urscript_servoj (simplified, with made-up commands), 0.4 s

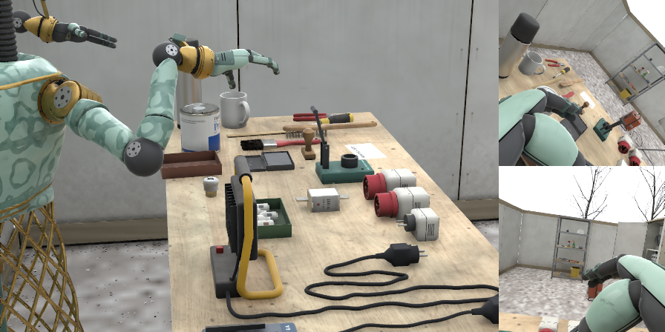R joints 146 112 83 134 52 83 -100, 347 -418 321, 77 2 -64, 38 -83 42, 81, tips 13 -10 103, 18 89 104, 3 90 105. L joints 144 75 59 129 118 25 -83, 369 77 342, -1 -99 -11, -95 -3 32, 81, tips 13 10 103, 18 -89 104, 3 -89 105. Torso joints 748. Camera -959 -1463 718, 73 59 -33, 63 -78 -2
right: servoj([2.5458, 1.9602, 1.4473, 2.3435, 0.9068, 1.4404, -1.7394])
right: rq_move(0)
right: set_thumb([0.013, -0.010, 0.103])
right: set_index([0.018, 0.089, 0.104])
right: set_middle([0.003, 0.090, 0.105])
left: servoj([2.5077, 1.3025, 1.0238, 2.2458, 2.0534, 0.4299, -1.4564])
left: rq_move(0)
left: set_thumb([0.013, 0.010, 0.103])
left: set_index([0.018, -0.089, 0.104])
left: set_middle([0.003, -0.089, 0.105])
set_torso([0.748])

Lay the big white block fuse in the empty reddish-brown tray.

right: servoj([2.4084, 1.8412, 1.2001, 2.0307, 0.8000, 1.1501, -1.8577])
left: servoj([2.5089, 1.3033, 1.0238, 2.2466, 2.0530, 0.4304, -1.4555])
